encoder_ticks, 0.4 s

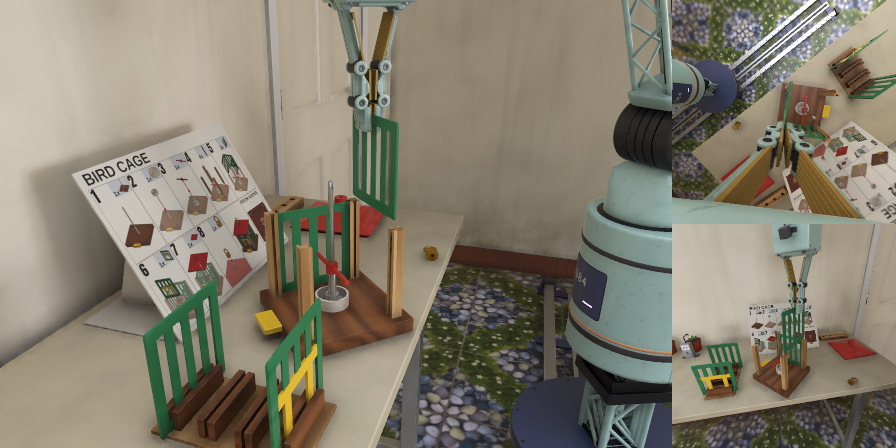R joints -19 17 100 0 62 -93, 670 215 330, 0 0 -100, 93 36 0, 2. Torso joints 32. Base. Camera 767 1031 475, -5 -93 -37, -100 6 -1
1836,2246,3189,2047,2755,995,2,32,0,0,2048

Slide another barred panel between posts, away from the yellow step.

1836,2252,3202,2048,2737,995,0,32,0,0,2048
